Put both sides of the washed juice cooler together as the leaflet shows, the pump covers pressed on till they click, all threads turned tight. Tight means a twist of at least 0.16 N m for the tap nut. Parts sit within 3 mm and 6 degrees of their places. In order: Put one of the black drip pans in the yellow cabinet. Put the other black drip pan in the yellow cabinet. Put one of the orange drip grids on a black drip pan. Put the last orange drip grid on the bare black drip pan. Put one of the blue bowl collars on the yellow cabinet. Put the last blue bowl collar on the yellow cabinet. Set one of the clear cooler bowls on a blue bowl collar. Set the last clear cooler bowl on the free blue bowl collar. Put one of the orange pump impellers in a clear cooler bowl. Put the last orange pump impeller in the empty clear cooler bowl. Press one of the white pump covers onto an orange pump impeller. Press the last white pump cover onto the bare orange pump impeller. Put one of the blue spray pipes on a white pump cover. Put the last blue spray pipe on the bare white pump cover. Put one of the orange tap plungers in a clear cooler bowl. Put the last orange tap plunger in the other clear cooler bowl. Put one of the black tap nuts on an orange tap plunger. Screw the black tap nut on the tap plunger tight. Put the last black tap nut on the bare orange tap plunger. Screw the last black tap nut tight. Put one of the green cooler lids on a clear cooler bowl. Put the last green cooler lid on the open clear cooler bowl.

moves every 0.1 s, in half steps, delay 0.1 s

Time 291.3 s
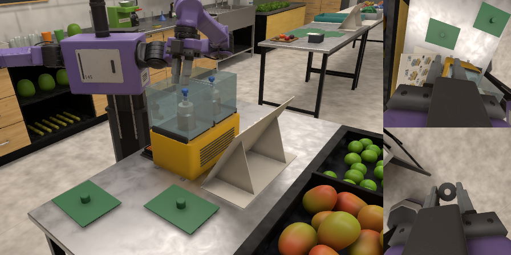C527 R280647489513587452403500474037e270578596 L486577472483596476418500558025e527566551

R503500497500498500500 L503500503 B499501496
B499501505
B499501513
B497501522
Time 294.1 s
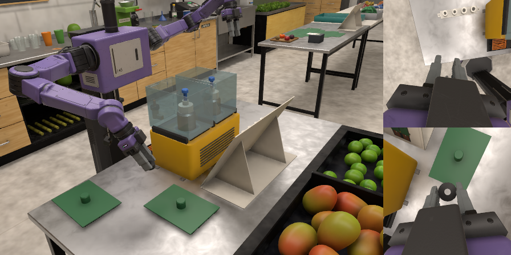C527 R465647473549587495490500401037e361578502 L555577658516596475416500445025e497567725

R498500499 B493500544
R498500499 B494500536
L500500497 B495500527
R497500497 B497500518
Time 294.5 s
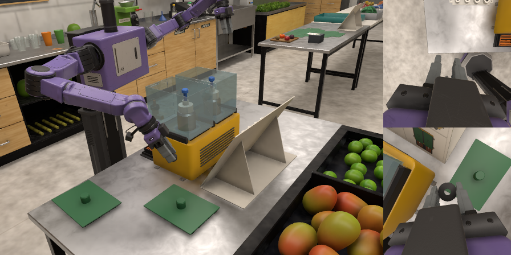C527 R479647482550587500500500400037e373578500 L549577676519596477423500437025e484567736

B498500510
L501500496
hold
R498500499
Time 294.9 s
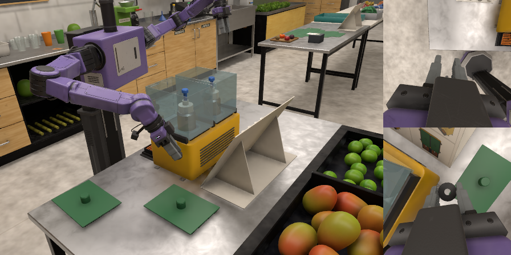C527 R482647484550587501502500400037e375578500 L548577679519596478424500435025e482567738

hold
hold
hold
R493482505
R487462510
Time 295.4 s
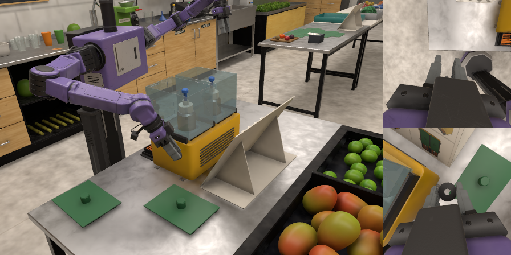C527 R481647484550587501502500400037e374578500 L548577679519596478424500435025e482567738

R476432519
R467406527
R459384536
R453370542
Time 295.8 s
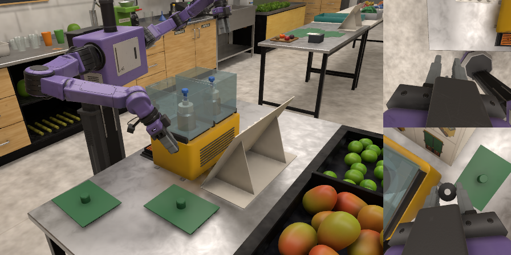C527 R478636486550587501502500400037e367577501 L548577679519596478424500435025e482567738

R454364547 L499500502
R454362547
R454364553
R458366558
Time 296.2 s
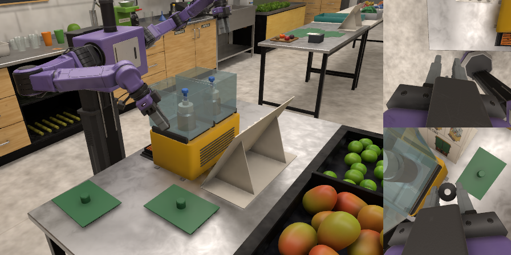C527 R471616493550587501502500400037e360578503 L548577679519596478424500435025e482567738

R460372571 L501500498
R468380586
R481400605
R495420622 L500500500
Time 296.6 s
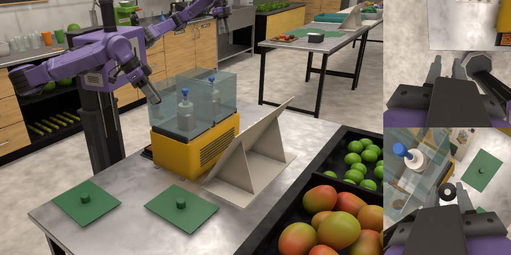C527 R465596505550586501502500400037e359576503 L548577679519596478424500435025e482567738

R507444638
R512464648
R514482652e558452494
R513494654
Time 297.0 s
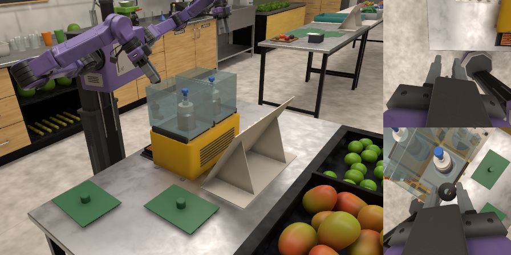C527 R466587525550587501502500400037e365569502 L548578679519596478424500435025e482567738

R510506654502500501500
R510514654
R511524652
R517532652e599430520 L500500503
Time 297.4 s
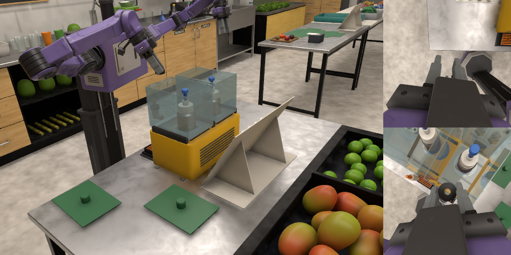C527 R469587549549587500501500400037e377559503 L548577679519596478424500435025e482567738

R529546644e616436528
R543558634e629444537
R558574616501500498500e635460543 L500500500
R570586597e632478546
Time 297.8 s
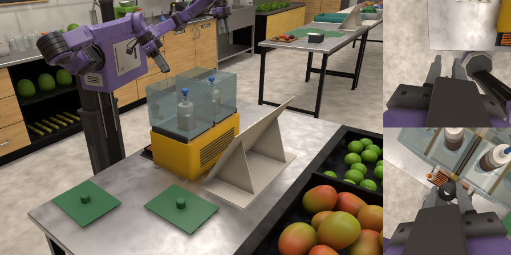C527 R474594571549587500501499400037e396549507 L548577679519596478424500435025e482567738

R566594573e615498541
R555594553e591516529
R535582533
R520566517
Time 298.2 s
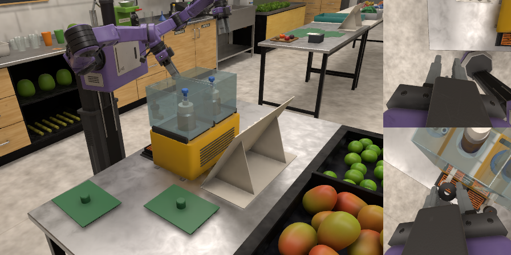C527 R484608582549587500501499400037e412550513 L548578679519596478424500435025e482567738

R509542508
hold
hold
hold
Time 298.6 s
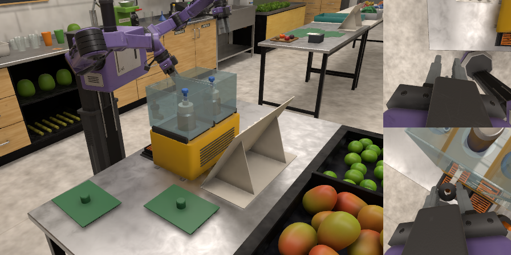C527 R486615584550587500501500400037e415552513 L548577679519596478424500435025e482567738

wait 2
R500500500
R502502501
R503504503
R502508501 L501500498
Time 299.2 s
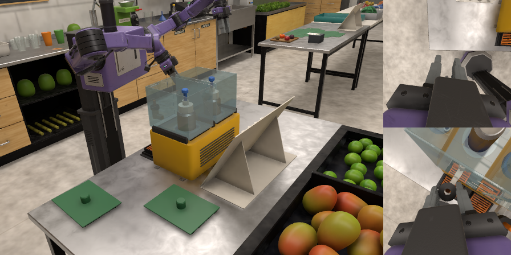C527 R486615584550587500501500400037e415552513 L548578679519596478424500435025e482567738

R500512500
R500514500
R500514500
R500514500
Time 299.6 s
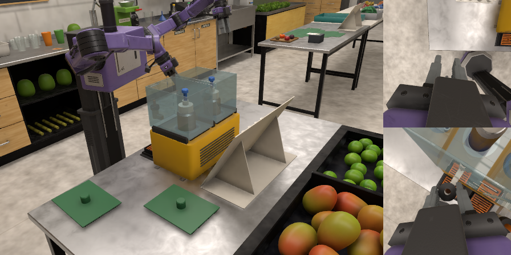C527 R486617584550587500501500400037e416552514 L548578679519596478424500435025e482567738

R500514500
R498514499
R498514499
R500514500 L499498502
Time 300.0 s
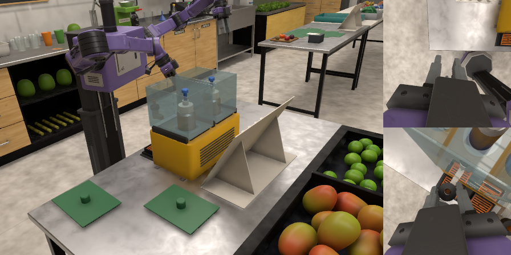C527 R486620584550587500501500400037e417553514 L548578679519596478424500435025e482567738

R500514500
R502514501
R500516500e505514497
R500516500 L498500499
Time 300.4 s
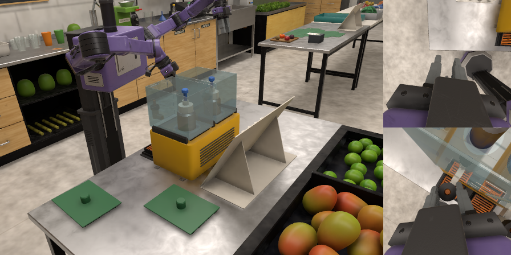C527 R486622584550587500501500400037e417554514 L548577679519596478424500435025e482567738

R500514500
R500514500
R499514502
R500516500
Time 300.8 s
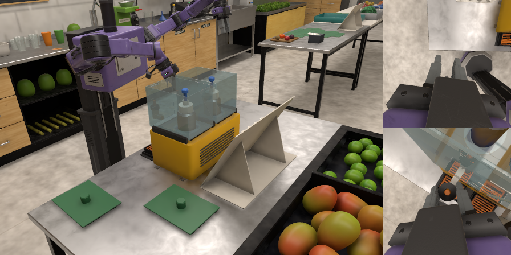C527 R486624584550587500501500400037e418556513 L548577679519596478424500435025e482567738

R500514500
R498514499
R498512499 L500500500
hold
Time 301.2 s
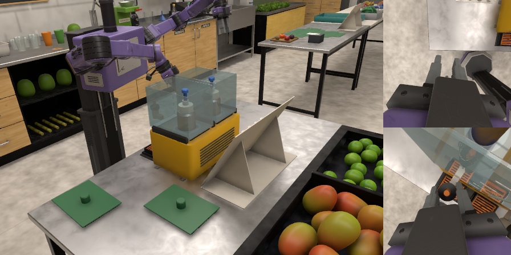C527 R486626584550587500501500400037e419557513 L548577679519596478424500435025e482567738

R500500500 L500500500
hold
hold
hold
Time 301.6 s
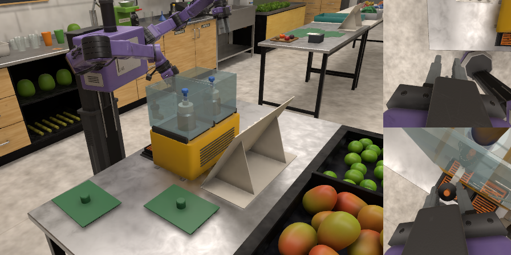C527 R486626584550587500501500400037e419556513 L548578679519596478424500435025e482567738

hold
hold
Re497486503
R497500500502500501500e494460513
Re492434528
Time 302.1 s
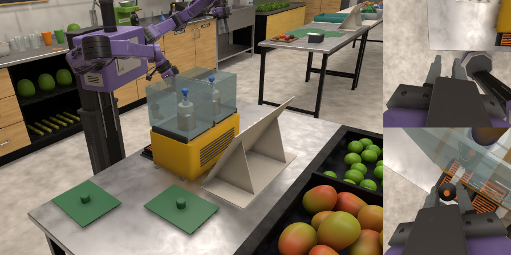C527 R486626584550587500501500400037e419555514 L548577679519596478424500435025e482567738

Re490418539
Re489412549
Re489412556
R500500500e488422553
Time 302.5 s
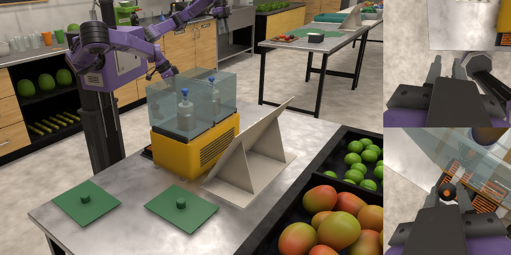C527 R486626584550587501501500400037e417542521 L548577679519596478424500435025e482567738

Re490448539
hold
hold
hold
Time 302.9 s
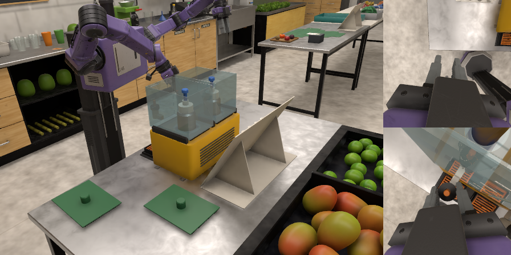C527 R486626584549587501501500400037e416535526 L548578679519596478424500435025e482567738

hold
R500502497500524500500
R500502497500550500500
R501502496500584500500e540452595
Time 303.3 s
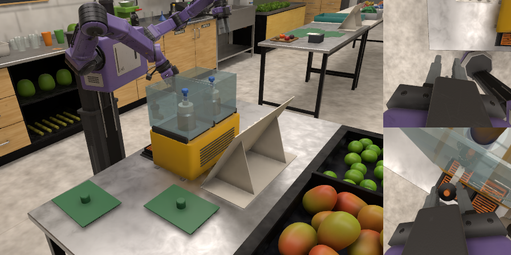C527 R486626584549587496492500400037e418533529 L548577679519596478424500435025e482567738

R501502496500606500500
R501502496500620500500
R498502496500624500500e542466644
R498502496500626500500
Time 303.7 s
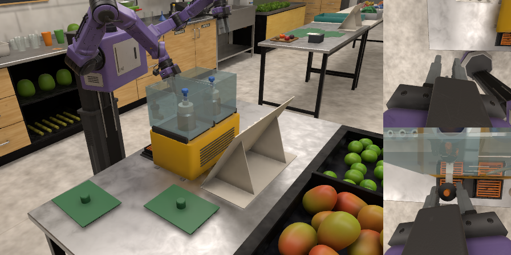C527 R486626583538587469437500422037e425525549 L548577679519596478424500435025e482567738

R497502497498624499500e537498619
R498502499498610499500
R499502502498590499500
R499502502498558499500
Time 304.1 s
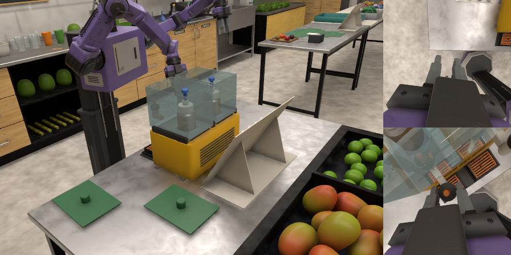C527 R486626583513587453404500473037e430525566 L548577679519596478424500435025e482567738

hold
hold
hold
hold
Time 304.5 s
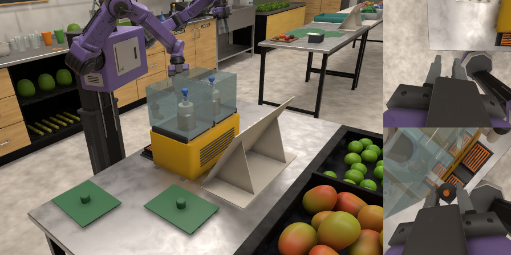C527 R485626583507587451401500486037e431525569 L548577679519596478424500435025e482567738

hold
R500502500500476500512e494496476
R501500498500448500500
R501500498502416501500e478490428
R501498498502394501500e472492404
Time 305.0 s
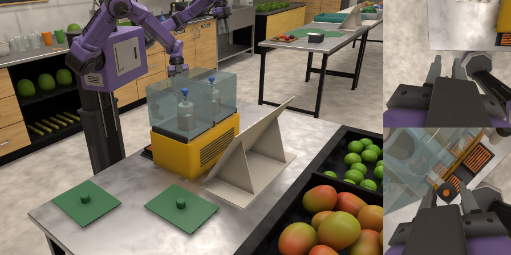C527 R486626583514587452404500472049e429525565 L548578679519596478424500435025e482567738

R502498501502380501500
R500498503501374498500e462518364
R500500506501372498500
R500500506501376498500e455552347
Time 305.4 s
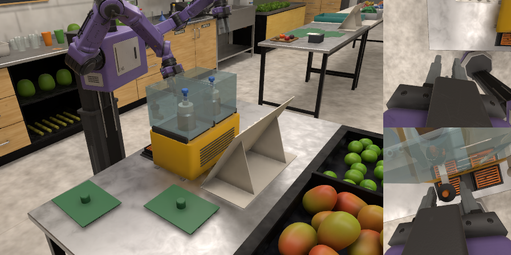C527 R486626583539587470439500421049e423526545 L548577679519596477424500435025e482567738

R500500506500390497500
R499500504500412497500
R499500502498442499500
hold
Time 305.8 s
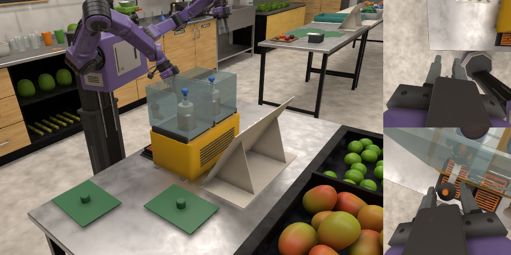C527 R486626584549587497492500400049e417533528 L548577679519596478424500435025e482567738

R502498501500488500500
hold
hold
hold
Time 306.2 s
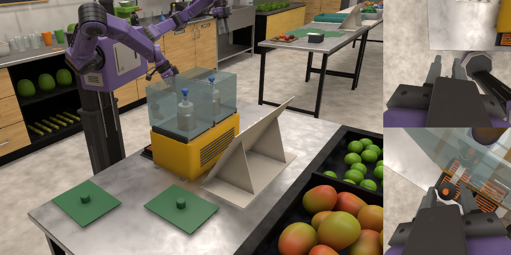C527 R486626584550587501501500400049e416534526 L548577679519596478424500435025e482567738

R498500499500524500460e513490522
R498500499500552500460
R500500497500584500462
R500500497500606500500e543446627
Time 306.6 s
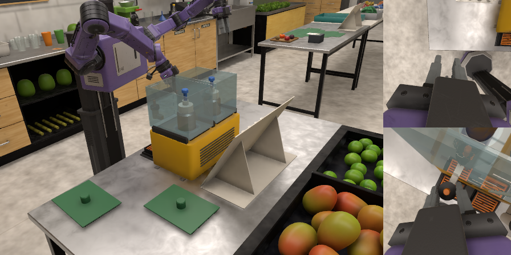C527 R486626583548587491480500402036e419531532 L548577679519596478424500435025e482567738

R500500497500618500500
R498500496500624500500e542466644
R495500496498626499500e540480637
R495500496498626499500
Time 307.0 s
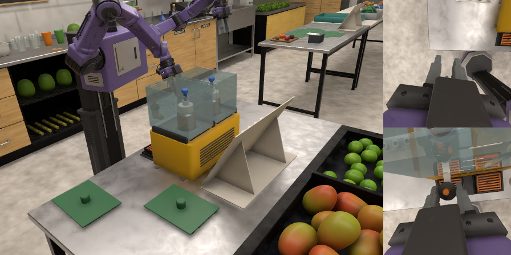C527 R486626583533587464425500434036e426524554 L548577679519596478424500435025e482567738

R496500499498610499500e532506601
R497500500498588499500
R497500500498556499500
hold
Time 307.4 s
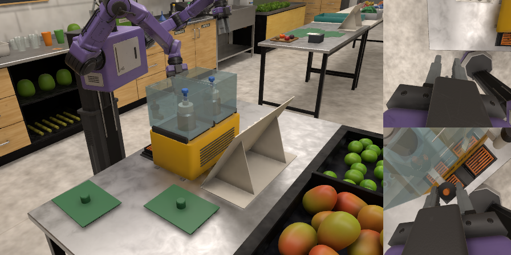C527 R485626583510587452402500481036e430525567 L548578679519596478424500435025e482567738

hold
hold
hold
hold
R500500500500476500513
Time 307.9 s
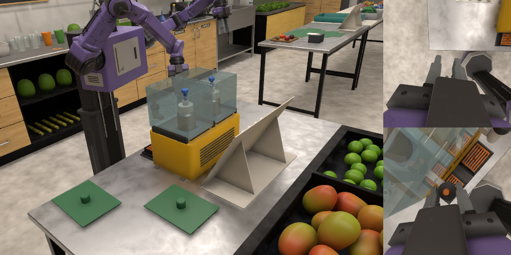C527 R485626583508587451401501485036e431525568 L548577679519596478424500435025e482567738

R500498500500450500500e487494463
R503498500500418500500
R503498500500394500500e473496406
R502498501500380500500
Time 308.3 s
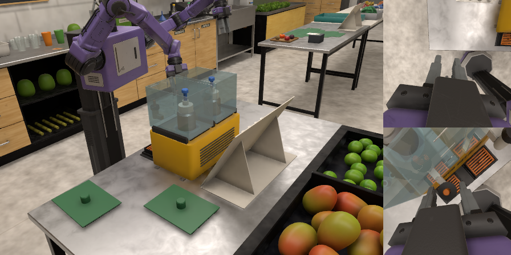C527 R486626583520587455409500459049e428524560 L548578679519596477424500435025e482567738

R502500504500374500500e464520364
R500500506500374500500
R500500506501376498500e455554347
R499500504500392497500
